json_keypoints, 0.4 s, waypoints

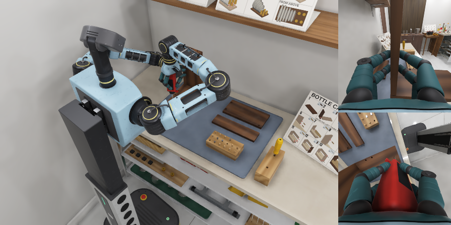R 355 -53 391, -2 1 -100, -97 25 2, 16, tips 21 -15 128, 19 17 129, -19 17 129, -19 -17 129. L 559 41 308, 15 -99 -2, -99 -15 -6, 9, tips 18 13 130, 19 -12 130, -19 -13 130, -19 12 130. Base. Camera -395 -849 1291, 47 53 -71, 69 -72 -8
{"right": {"points": [357.0, -54.1, 510.7, 372.4, -57.4, 390.4, 337.8, -48.4, 391.0], "thumb": [20.7, -15.1, 127.7], "index": [18.6, 16.8, 129.0], "middle": [-18.6, 17.2, 129.1], "ring": [-18.6, -17.2, 129.3]}, "left": {"points": [541.2, 159.6, 310.4, 544.7, 38.9, 306.6, 572.9, 43.0, 308.4], "thumb": [18.2, 12.8, 129.9], "index": [18.6, -12.0, 129.9], "middle": [-18.6, -12.6, 130.2], "ring": [-18.6, 12.0, 129.7]}, "base": [0.0, 0.0, 0.000]}

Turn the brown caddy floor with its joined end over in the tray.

{"right": {"points": [355.8, -54.2, 417.1, 364.1, -55.7, 297.0, 344.0, -50.4, 297.3], "thumb": [18.0, 13.4, 111.2], "index": [18.6, -27.0, 94.2], "middle": [-18.6, -26.6, 94.7], "ring": [-18.6, 26.0, 95.7]}, "left": {"points": [541.0, 160.2, 215.7, 548.7, 40.1, 213.3, 568.5, 43.0, 214.4], "thumb": [18.4, -18.1, 110.9], "index": [18.6, 32.9, 87.1], "middle": [-18.6, 33.3, 86.2], "ring": [-18.6, -30.5, 95.2]}, "base": [0.2, -0.1, 0.000]}
